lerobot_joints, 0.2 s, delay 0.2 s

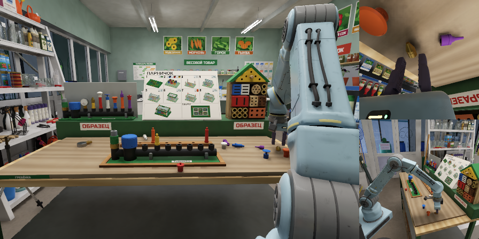R joints 70 34 4 95 -18 54 -9, 276 -505 53, 3 -8 -100, 94 35 0, 25. Torso joints 448. Base. Camera 42 324 288, 67 -72 -18, -73 -69 0
{"j1.pos": 69.6, "j2.pos": 33.6, "j3.pos": 4.2, "j4.pos": 95.1, "j5.pos": -17.9, "j6.pos": 54.5, "j7.pos": -9.0, "grip.pos": 35, "t1.pos": 448.4, "forward.pos": 0.0, "left.pos": 0.0, "turn_left.pos": 0.0}

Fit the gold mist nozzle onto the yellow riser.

{"j1.pos": 70.0, "j2.pos": 34.8, "j3.pos": 4.3, "j4.pos": 96.9, "j5.pos": -17.0, "j6.pos": 50.3, "j7.pos": -8.7, "grip.pos": 35, "t1.pos": 448.4, "forward.pos": -0.1, "left.pos": 0.0, "turn_left.pos": 0.0}
